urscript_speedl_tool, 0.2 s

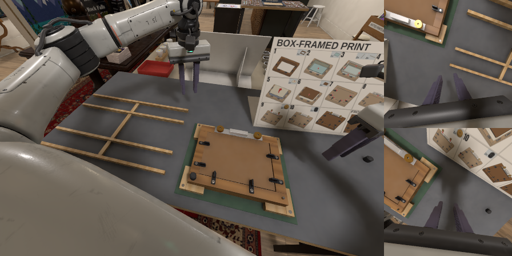R 392 338 194, -1 100 0, 97 1 25, 35. L -11 329 473, 0 100 0, -97 0 -22, 36. Base. Camera 422, 0 77 64, 100 0 0

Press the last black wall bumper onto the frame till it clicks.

speedl(in_tool([-0.035, 0.270, 0.000, -0.01, 0.03, -0.05]), a=5) # right
rq_move(186) # right
speedl(in_tool([0.000, 0.000, 0.000, 0.00, 0.00, 0.00]), a=5) # left
rq_move(184) # left
set_base([0.000, 0.000, 0.00])
